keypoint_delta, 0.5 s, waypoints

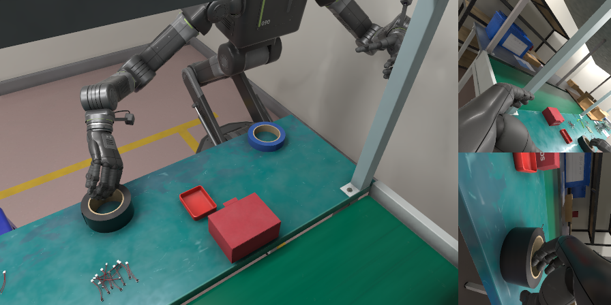R -313 653 562, -44 74 -50, 74 -1 -67, 40, tips 15 19 124, 21 74 125, 4 75 126, -12 75 122, -28 77 109. L 408 476 897, -91 16 -38, -38 4 92, 96, tips 15 12 123, 21 -106 124, 4 -106 125, -13 -107 122, -28 -104 102. Camera 705, 1 68 73, 100 -1 0

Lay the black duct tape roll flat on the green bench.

R501518500503501498496501504t500503500i500498500m500497500r500497500l500498500 L500500500500500500500500500
